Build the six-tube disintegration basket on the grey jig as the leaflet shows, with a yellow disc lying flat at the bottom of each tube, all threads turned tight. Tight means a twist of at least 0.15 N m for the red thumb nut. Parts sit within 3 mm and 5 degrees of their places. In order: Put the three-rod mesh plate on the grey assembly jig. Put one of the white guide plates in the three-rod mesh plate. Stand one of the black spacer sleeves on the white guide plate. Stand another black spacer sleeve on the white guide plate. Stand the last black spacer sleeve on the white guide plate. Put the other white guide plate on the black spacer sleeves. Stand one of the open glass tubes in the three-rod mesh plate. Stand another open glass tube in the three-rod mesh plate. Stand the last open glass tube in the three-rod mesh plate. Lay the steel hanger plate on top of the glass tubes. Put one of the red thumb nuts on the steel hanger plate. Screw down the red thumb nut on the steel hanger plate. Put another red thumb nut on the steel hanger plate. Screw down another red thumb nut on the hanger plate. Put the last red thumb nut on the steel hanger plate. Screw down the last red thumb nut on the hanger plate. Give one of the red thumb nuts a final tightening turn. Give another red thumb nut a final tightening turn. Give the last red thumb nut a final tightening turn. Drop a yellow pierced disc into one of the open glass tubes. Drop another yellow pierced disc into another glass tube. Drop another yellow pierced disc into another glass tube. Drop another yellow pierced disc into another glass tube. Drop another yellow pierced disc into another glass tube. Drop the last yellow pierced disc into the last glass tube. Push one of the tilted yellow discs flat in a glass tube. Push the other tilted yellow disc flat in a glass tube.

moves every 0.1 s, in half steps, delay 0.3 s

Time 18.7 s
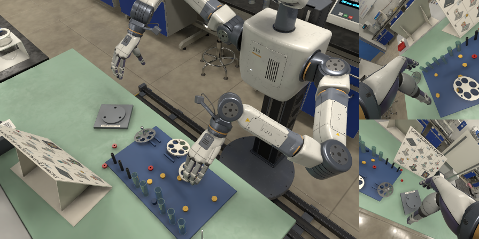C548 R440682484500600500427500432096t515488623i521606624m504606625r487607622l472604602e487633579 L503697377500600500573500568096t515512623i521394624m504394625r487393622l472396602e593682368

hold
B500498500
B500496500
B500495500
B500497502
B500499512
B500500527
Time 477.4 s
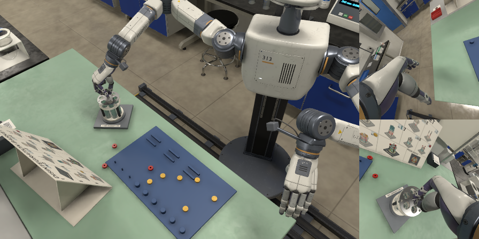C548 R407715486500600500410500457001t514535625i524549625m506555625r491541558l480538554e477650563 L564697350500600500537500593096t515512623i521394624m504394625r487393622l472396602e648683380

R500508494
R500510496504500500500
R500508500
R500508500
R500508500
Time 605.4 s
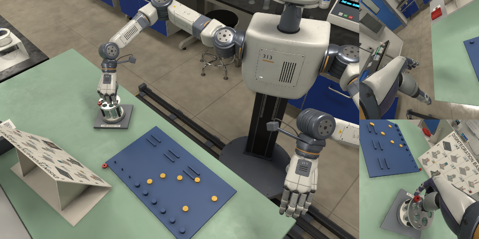C548 R416724480499600499488499401001t506535624i523557625m507545570r490541562l478541556e472656561 L564697350500600500537500593096t515512623i521394624m504394625r487393622l472396602e649683380

Rt508512496
Rt507507498i500494498
Rt506499500i499502500
Rt506495500i498506500
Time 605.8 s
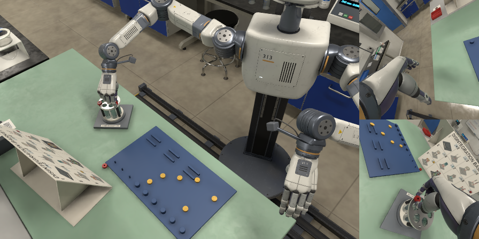C548 R416724480499600499488499401004t510533624i517560625m507545570r490541562l478541556e472656561 L564697350500600500537500593096t515512623i521394624m504394625r487393622l472396602e649683380

hold
hold
Rt500499500i500501500
hold
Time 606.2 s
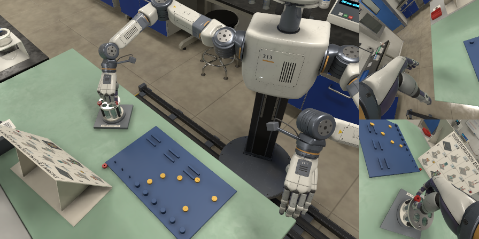C548 R415724480499600499488499401008t514530624i516563625m507545570r490541562l478541556e472656561 L564697350500600500537500593096t515512623i521394624m504394625r487393622l472396602e649683380

hold
Rm499500502r500500502l500500501
Rt500500501r500498504l501498503
Rt500498501i500502500m499500502
Rm500500502r500500502l501499503
Rt500499500
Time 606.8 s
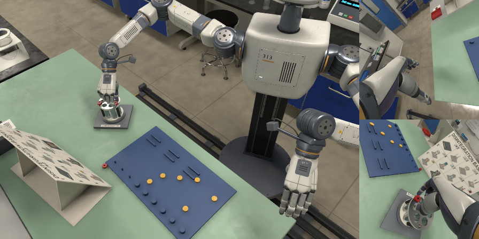C548 R415724480499600499487499401013t515527624i515566625m506545571r490541564l478540557e472656561 L564697350500600500537500593096t515512623i521394624m504394625r487393622l472396602e649683380

hold
Rm500499501
hold
Rm500499501
hold
R500494500
R500478498500504500500
R498464492500514500500
R497468472500532500500
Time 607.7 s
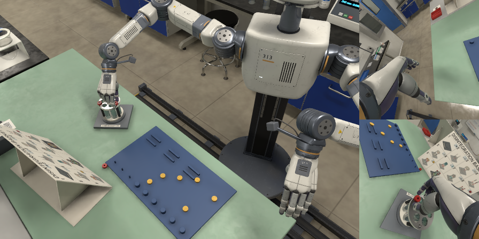C548 R415724480499600499487499401014t515526624i515567625m506543574r490541566l479539560e472656561 L564697350500600500537500593096t515512623i521394624m504394625r487393622l472396602e649683380

R494480452500548500500
R494494438500558500500
R492502432500562500500
R494508432500562500500
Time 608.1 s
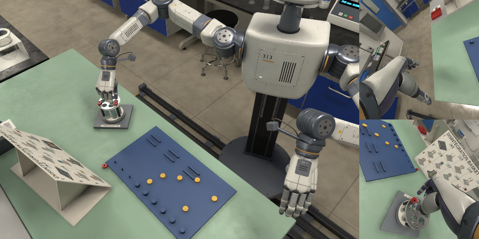C548 R415718478499600499478499403014t515526624i515567625m506543574r490541566l479539560e473654561 L564697350500600500537500593096t515512623i521394624m504394625r487393622l472396602e649683380

R494510432500560500500
R492512432498562500500
R489514430498566500500e452556448
R487518428498570500500
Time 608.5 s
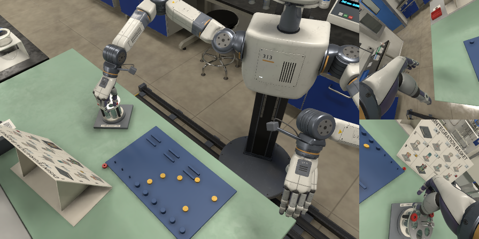C548 R414718466499600501441500419014t515526624i515567625m506543574r490541566l479539560e469645552 L564697350500600500537500593096t515512623i521394624m504394625r487393622l472396602e649683380

R487518428500570502500
R488520432500570502500
R488520434500570500500e470696393
R490522434500570500500
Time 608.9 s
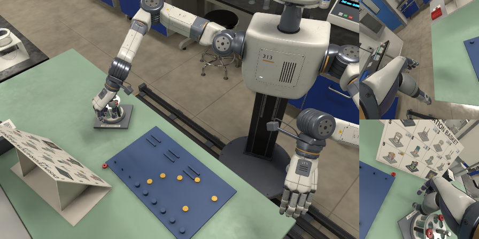C548 R412721452500600500413500450014t515526624i515567625m506543574r490541566l479539560e460654541 L564697350500600500537500593096t515512623i521394624m504394625r487393622l472396602e649683380

R493524430500568500500
R495526428502568500500
R493526428502568500500
R493530428502570500500
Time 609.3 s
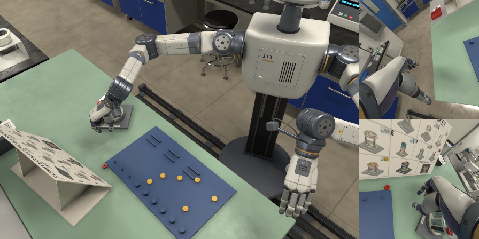C548 R409725440500600499400500495014t515526624i515567625m506543574r490541566l479539560e454688522 L564697350500600500537500593096t515512623i521394624m504394625r487393622l472396602e649683380

R493534430502570500500
R496540438502566500500
R496546450502558502500
R499550470500540502500
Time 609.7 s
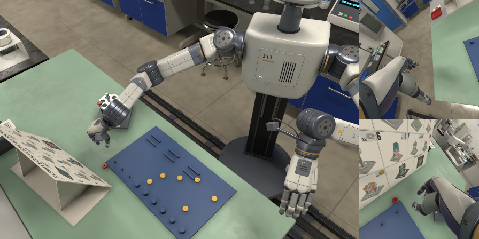C548 R408730426500600499408501540014t515526624i515567625m506543574r490541566l479539560e457701494 L564697350500600500537500593096t515512623i521394624m504394625r487393622l472396602e649683380

R499552486500520502500
R500538498
R500520500
R500504500
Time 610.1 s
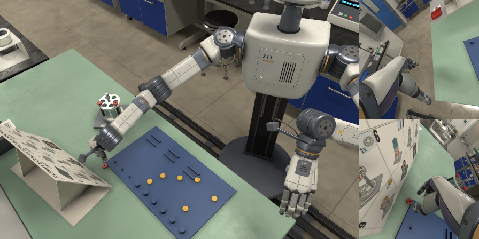C548 R407740416500600500431500573014t515526624i515567625m506543574r490541566l479539560e465702470 L564697350500600500537500593096t515512623i521394624m504394625r487393622l472396602e649683380

hold
hold
R500514500
R500526500500500498500
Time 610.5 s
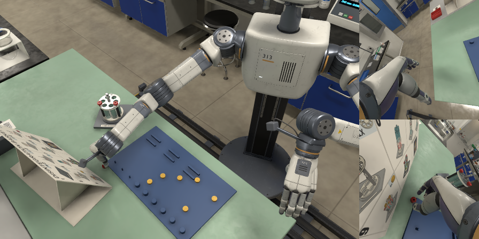C548 R407744416500600500432500573014t515526624i515567625m506543574r490541566l479539560e466703470 L564697350500600500537500593096t515512623i521394624m504394625r487393622l472396602e649683380

R500532500
R500526500
R500518500
hold
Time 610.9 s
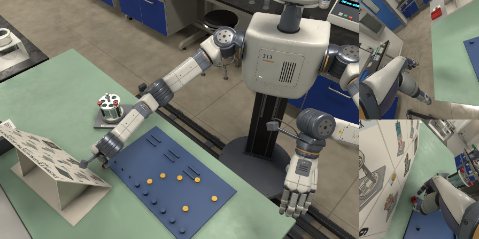C548 R407747416500600500432500573014t515526624i515567625m506543574r490541566l479539560e466705470 L564697350500600500537500593096t515512623i521394624m504394625r487393622l472396602e649683380

hold
hold
Rt500505500i500496500
hold
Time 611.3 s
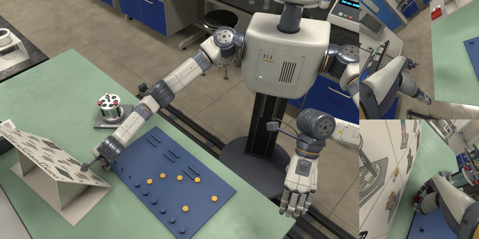C548 R407750416500600500432500573014t515526624i515567625m506543574r490541566l479539560e467705470 L564697350500600500537500593096t515512623i521394624m504394625r487393622l472396602e649683380

Rt500505500i500496500
Rt500505500i500495500
Rt500505500i500495500
Rt500501499i500499499
Rt500505498i501495498m500500499r500500499l500500499
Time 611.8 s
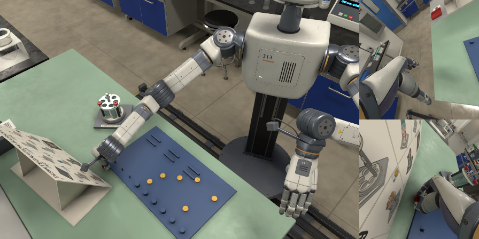C548 R407750416500600500432500573008t515531625i515564625m506543574r490541566l479539560e467705470 L564697350500600500537500593096t515512623i521394624m504394625r487393622l472396602e649683380

Rt501510497i502491497m500500497r500500497l500500497
Rt501512497i502489497
Rm500500497r500500497l501500497
Rm500500497r500500497l501501498
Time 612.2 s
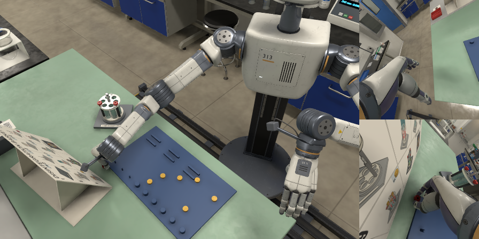C548 R407750416500600500432500573006t515532624i515562625m506543574r490541566l479539560e467705470 L564697350500600500537500593096t515512623i521394624m504394625r487393622l472396602e649683380

Rm500500497l501501498
Rm500500497r500500497l500500498
hold
Rm500500497r500500497l500500498
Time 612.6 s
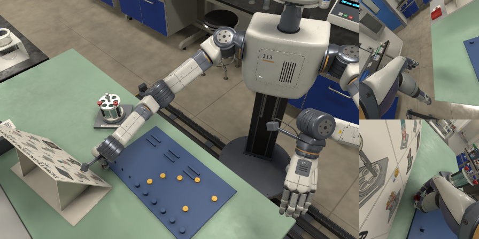C548 R407750416500600500432500573004t515533624i516562625m506544569r490541561l479540555e467705470 L564697350500600500537500593096t515512623i521394624m504394625r487393622l472396602e649683380

R500494500
R500472502500496500500m500500497r499501498l500501498
R500444508500490500500e479484525
R501414528500480500500e464480559
R500394554500470500500m500501498r500501499l500501499
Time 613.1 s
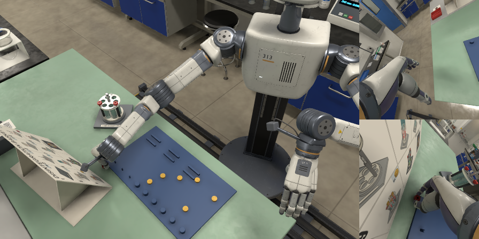C548 R407750416500600500432500573004t515533624i516562625m507544566r491540558l479540553e467705470 L564697350500600500537500593096t515512623i521394624m504394625r487393622l472396602e649683380

R501390582500464500500
R500396602500462500500
R500410616500462498500
R500420622500462498500
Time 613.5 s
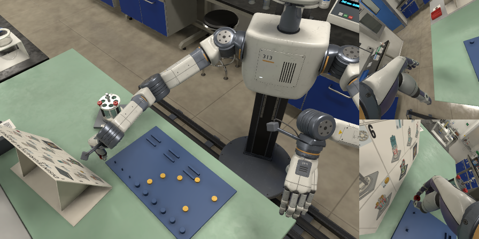C548 R407735421500600500424500565004t515533624i516562625m507544563r490541557l478541552e461702480 L564697350500600500537500593096t515512623i521394624m504394625r487393622l472396602e649683380

R502438612502466498500e485428649
R502452598502472500500e497414636
R499462586500476500500
R501468576500476500500e520338619
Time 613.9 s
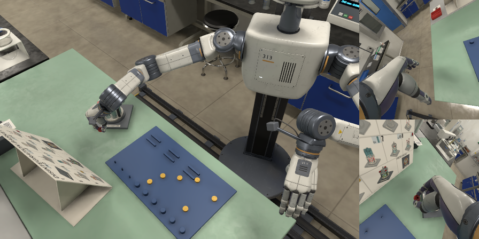C548 R407717442500600499410500543005t515533624i516562625m507545562r490542556l478542551e454695507 L564697350500600500537500593096t515512623i521394624m504394625r487393622l472396602e649683380

R502472568500478498500e536318597
R504478568500482498500e549340576
R501482570498484498500
R499488586500478498500
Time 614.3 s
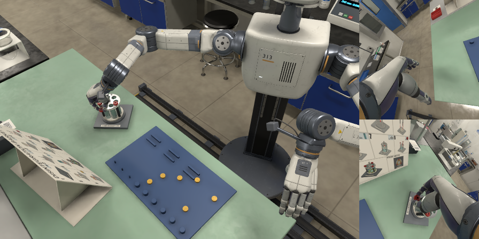C548 R407709461499600501403499524005t515533624i516562625m507545562r490542556l478542551e457664537 L564697350500600500537500593096t515512623i521394624m504394625r487393622l472396602e649683380

R498496614500470498500
R501516628500466500500
R502546618498466500500
R503566582498470500500
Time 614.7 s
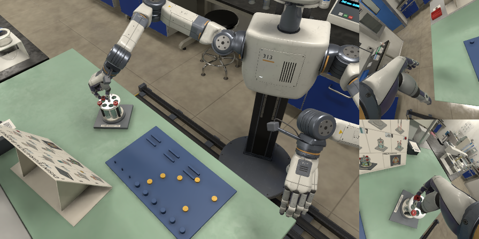C548 R408706473500600500401500513005t515533624i516562625m507545562r490542556l478542551e465646546 L564697350500600500537500593096t515512623i521394624m504394625r487393622l472396602e649683380

R499570540500480500500
R498550510500490500500
R500526500500496500500
hold
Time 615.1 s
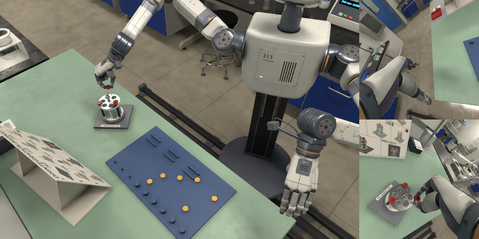C548 R408713495500600500400500491005t515533624i516562625m507545562r490542556l478542551e480637560 L564696350500600500537500593096t515512623i521394624m504394625r487393622l472396602e649683380

hold
hold
hold
R500502498
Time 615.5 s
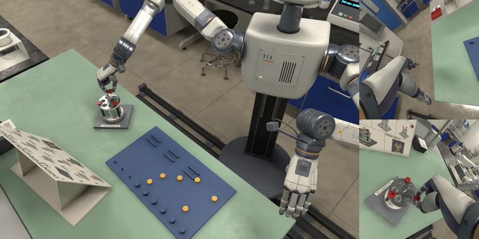C548 R408719497500600500401500487005t515533624i516562625m507545562r490542556l478542551e480638561 L564697350500600500537500593096t515512623i521394624m504394625r487393622l472396602e649683380

R500504500502500500500
R500506500
R500508500
R500510500
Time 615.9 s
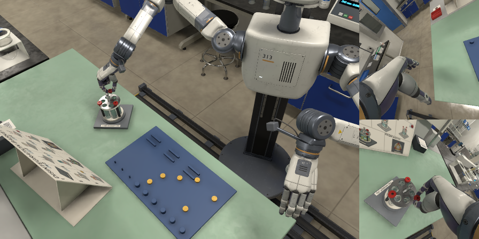C548 R408719497500600500401500487005t515533624i516562625m507545562r490542556l478542551e480638561 L564697350500600500537500593096t515512623i521394624m504394625r487393622l472396602e649683380

R500510500
R500510500
R500508500
hold
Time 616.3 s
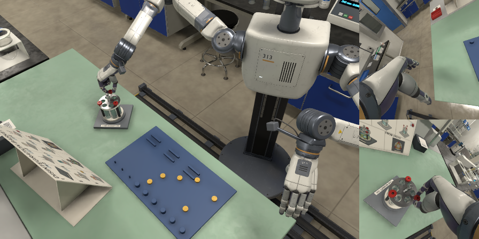C548 R408721497500600501401500487005t515533624i516562625m507545562r490542556l478542551e479638560 L564697350500600500537500593096t515512623i521394624m504394625r487393622l472396602e649683380

R500502500
hold
hold
Rt501506498i501494498m500500501r500500501l500500501
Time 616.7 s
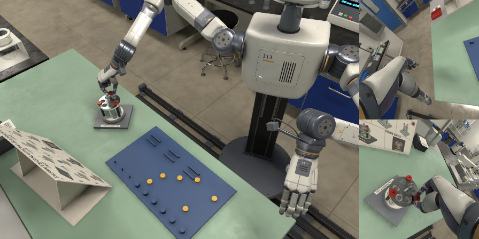C548 R408722497500600501401500487005t516533624i516562625m507545562r490542556l478542551e478639560 L564697350500600500537500593096t515512623i521394624m504394625r487393622l472396602e649683380

Rt500496500i500504500m500500502r500499502
Rt498495500i501505500m500500503r500499503l500499502
Rt494497500i506503500l501499502
Rt489502500i510498500m500500502r500500502
Rt488506500i512494500m500499502r500500502l501500502
Rt492507500i507493500
Rt500508500i501492499m500500502
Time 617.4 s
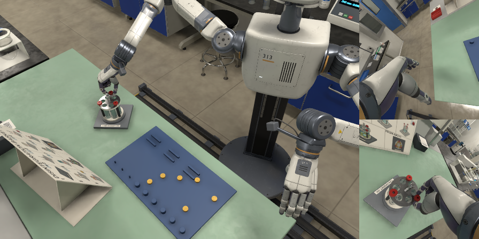C548 R408723497500600501401500487011t513529624i518566625m507545565r490541559l478541553e478639560 L564697350500600500537500593096t515512623i521394624m504394625r487393622l472396602e649683380

Rt507511499i495489498r500500501
Rt510512498i494488496
Rt510507499i495492497l500500501
Rt510507499
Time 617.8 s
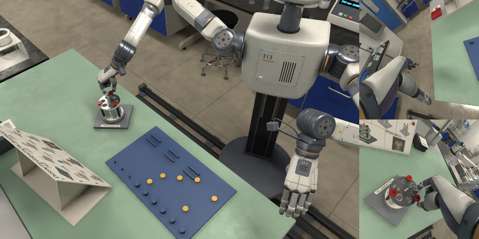C548 R408723497500600501401500487000t503537624i528557625m507544568r490541561l479541555e478639560 L564697350500600500537500593096t515512623i521394624m504394625r487393622l472396602e649683380

Rt511507498i495492497m500500501
Rt511508497i495492496
Rt511509497i495491496r500500501
Rt511511496i495490495
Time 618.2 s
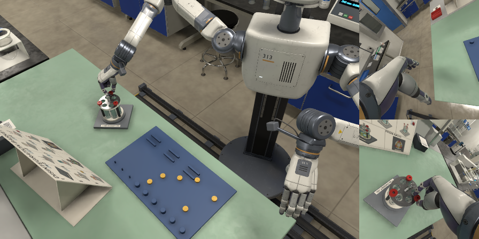C548 R408723497500600501401500487000t506537625i526557625m507544568r490541562l478541556e478639560 L564697350500600500537500593096t515512623i521394624m504394625r487393622l472396602e649683380

Rt510512496
Rt509513496i496489496
hold
Rt503499499i498501500
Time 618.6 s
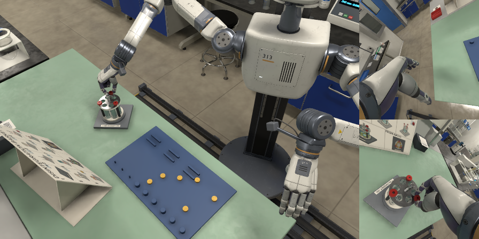C548 R408723497500600501401500487003t511534625i520561625m507544569r490541563l478541556e478639560 L564697350500600500537500593096t515512623i521394624m504394625r487393622l472396602e649683380

Rt502496499i500504500
Rt501496500i500504500
Rt496497500i503503500
Rt491500500i509500500
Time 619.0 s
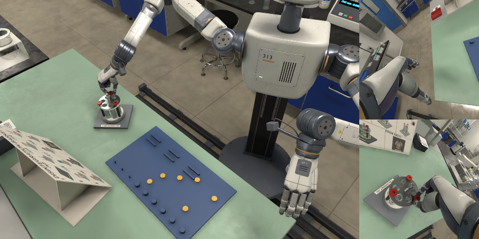C548 R408723497500600501401500487005t515533625i515562625m507544569r490541563l478541556e478639560 L564697350500600500537500593096t515512623i521394624m504394625r487393622l472396602e649683380

Rt487505500i512496500
Rt488507500i511494500
Rt495508499i504492499
Rt504510499i497490498
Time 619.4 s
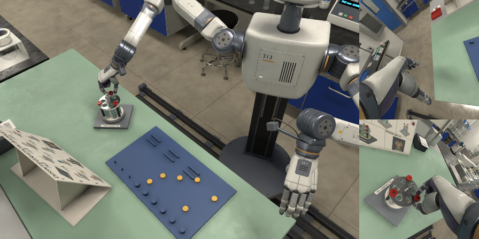C548 R408723497500600501401500487011t512529624i519566625m507544569r490541563l478541556e478639560 L564697350500600500537500593096t515512623i521394624m504394625r487393622l472396602e649683380

Rt510512499i494488497
Rt512508500
Rt511507499i496492497
Ri495492496
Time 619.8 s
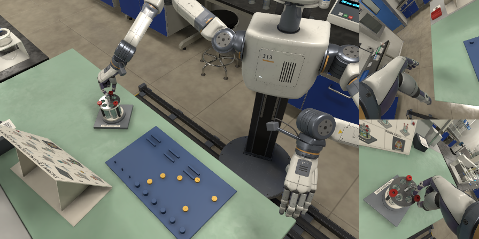C548 R408723497500600501401500487000t503538624i528557625m507544569r490541563l478541556e478639560 L564697350500600500537500593096t515512623i521394624m504394625r487393622l472396602e649683380

Rt510508497
Rt511509497i495491496
Rt512510496i495490496
Ri495490496
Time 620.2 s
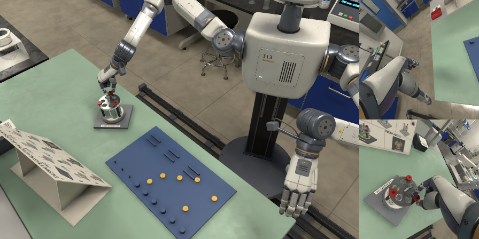C548 R408722497500600501401500487000t506537625i525558625m507544569r490541563l478541556e478639560 L564697350500600500537500593096t515512623i521394624m504394625r487393622l472396602e649683380

Rt511512496i496489496
Rt510513496
Rt505500500i497500500
Rt504498500i498503500
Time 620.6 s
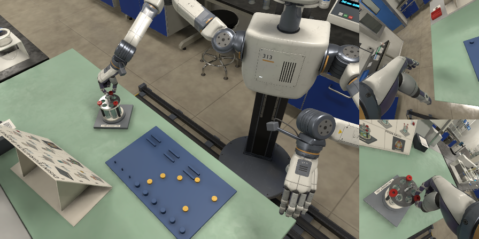C548 R408723497500600501401500487004t510534624i520561625m507544569r490541563l478541556e478639560 L564697350500600500537500593096t515512623i521394624m504394625r487393622l472396602e649683380

Rt502496500i499504500
Rt499497499i501503499
Rt493499500i507501500
Rt487503500i511497500
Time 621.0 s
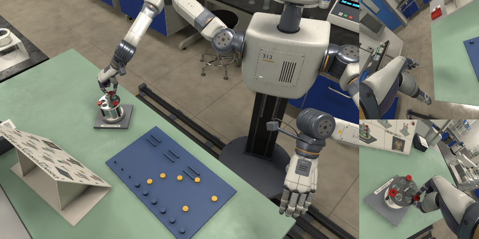C548 R408723497500600501401500487007t515531625i515563626m507544569r490541563l478541556e478639560 L564697350500600500537500593096t515512623i521394624m504394625r487393622l472396602e649683380

Rt487506500i512494500
Rt493508499i507493499
Rt501509499i500492499
Rt508511499i495489498
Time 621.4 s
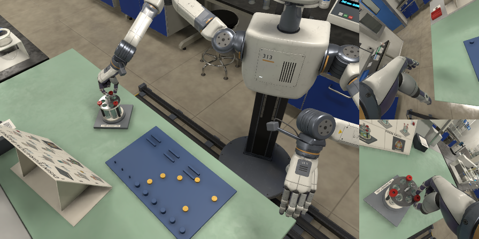C548 R408723497500600501401500487010t509529625i522565626m507544569r490541563l478541556e478639560 L564697350500600500537500593096t515512623i521394624m504394625r487393622l472396602e649683380

Rt510512498i494488496
Rt510507499i495492497
Rt511507499
Rt511507498i495492497
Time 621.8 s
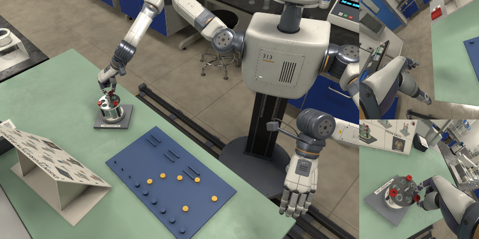C548 R408723497500600501401500487000t504538624i527556625m507544569r490541563l478541556e478639560 L564697350500600500537500593096t515512623i521394624m504394625r487393622l472396602e649683380

Rt510509497i495491496
Rt510510497i495491496
Rt510511496i496490496
Rt510512496i497489496
